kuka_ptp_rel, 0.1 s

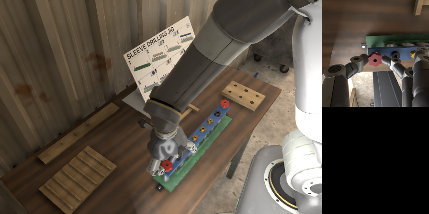R joints -15 15 -11 140 -10 31 104, 393 13 111, -2 -6 -100, -27 -96 7, 28, tips 0 -28 175, 30 102 174, 0 24 177, -30 95 176. Torso joints 815. Base. Camera 217 410 816, 32 -62 -72, -88 -47 2

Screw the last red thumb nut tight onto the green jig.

PTP_REL {A1 -1.76, A2 0.46, A3 -2.39, A4 -0.47, A5 2.16, A6 0.96, A7 9.26}
GRIP(13.9)
